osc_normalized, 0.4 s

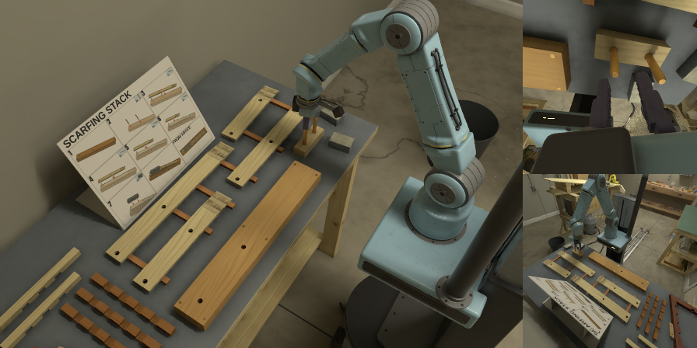R 500 -36 120, 0 0 -100, 39 -92 0, 28. Base. Camera 27 914 1167, 35 -53 -77, -83 -55 0

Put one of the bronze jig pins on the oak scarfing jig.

[0.000, 0.000, -0.057, 0.000, 0.000, 0.000, 0.23, 0.000, 0.000, 0.000]
